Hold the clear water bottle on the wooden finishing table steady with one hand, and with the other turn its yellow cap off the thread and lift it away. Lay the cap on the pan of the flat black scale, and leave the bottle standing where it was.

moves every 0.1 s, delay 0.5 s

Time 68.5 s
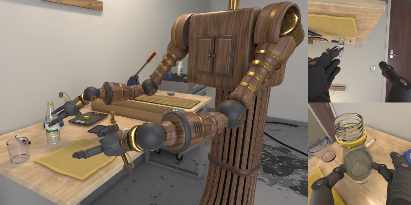C514 R370593512420556480477501597054t500462645i523578645m500533646r477578645e490559569 L447578411419537546451500413094t500557645i523445646m500445647r477445647e564556434

hold
Rt500505500m500492499
Rt500499500m500499500
Rt500498500m500501500
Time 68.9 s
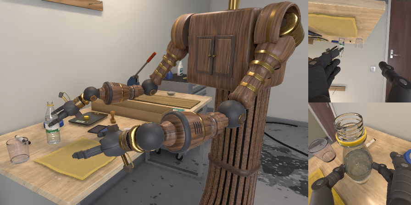C514 R370593512420556480477501597054t500462645i523578645m500533646r477578645e490559569 L447578411419538546451500413094t500557645i523445646m500445647r477445647e564556434

Rt500497500m500502500
Rt500497500m500503500
Rt500495500i500507496m500506500r500507496
Rt500496500i500514492r500514492
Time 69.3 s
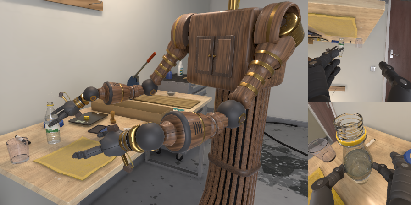C514 R370593512420556480477501597055t500461645i523578645m500534646r477578645e490559569 L447578411419538546451500413094t500557645i523445646m500445647r477445647e564556434

Rt500498500i500514492r500516490 L500500500
Ri500513491r500513491
Ri500511492r500510492 L500499500
Ri500509493r500507495
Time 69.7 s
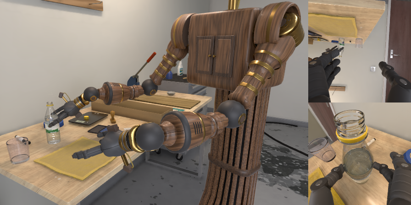C514 R370593513420557480477501597061t500459645i523578645m500537646r477578645e490560569 L447578411419538546451500413094t500557645i523445646m500445647r477445647e564556434

Rt500501500i500506495
Rr500503498
hold
Rr500501499
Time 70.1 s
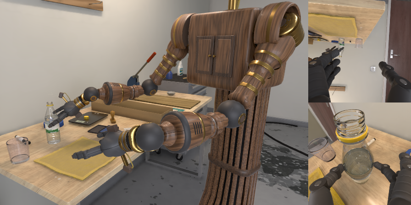C514 R370593513420557480477501597068t500455645i523594635m500542646r477595635e490560569 L446578411419538546451500413094t500557645i523445646m500445647r477445647e564556434

hold
hold
hold
hold
hold
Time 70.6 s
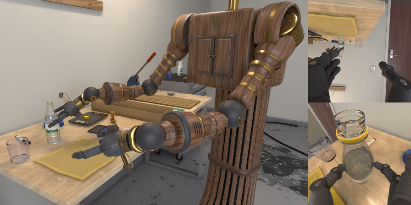C514 R370593513420557480477501597068t500456645i523602629m500542646r477602630e490560569 L446578411419538546451500413094t500557645i523445646m500445647r477445647e564556434

R500500500
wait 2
R505496501t500496500m500504500
R512491503501500498500t500488500m500513500
R521485505501500496500t500487500m500513500
R527481507501500495500
R529480507502500495500
R527481507502500495500
R521485505
R513491503501500498500
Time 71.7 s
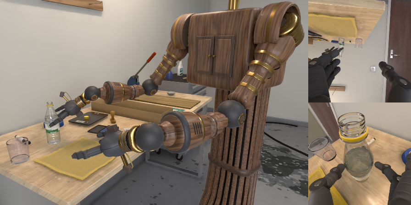C514 R373592513421558481477501597076t500453645i523602629m500546647r477602629e491560571 L446578411419538546451500413094t500557645i523445646m500445647r477445647e564556434

R506496501
R502498500500500499500
hold
hold
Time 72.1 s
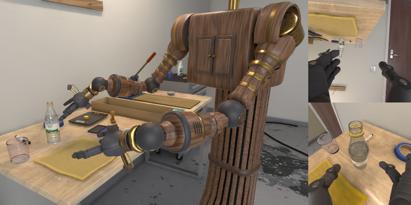C514 R385583516425564482477500597094t500444645i523602629m500555646r477602629e493558581 L447578411419537546451500413094t500557645i523445646m500445647r477445647e564556434

hold
hold
hold
hold
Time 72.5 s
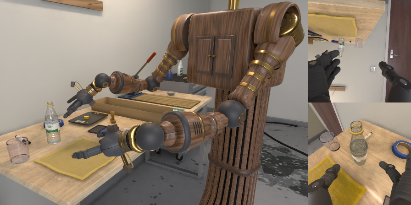C514 R388581517426565483477500597094t500443645i523602629m500555646r477602629e494557584 L446578411419538546451500413094t500557645i523445646m500445647r477445647e564556434

hold
hold
hold
hold
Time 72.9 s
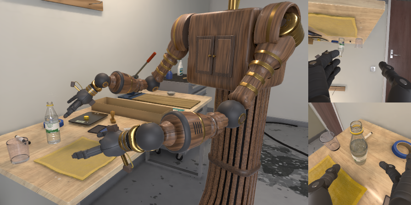C514 R389581517427566483477500597094t500443645i523602629m500555646r477602629e494557584 L446578411419538546451500413094t500557645i523445646m500445647r477445647e564556434

hold
hold
hold
hold
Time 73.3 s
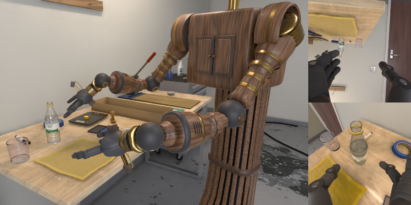C514 R388581517427566483477500597094t500443645i523602629m500555646r477602629e494556584 L446578411419538546451500413094t500557645i523445646m500445647r477445647e564556434

done
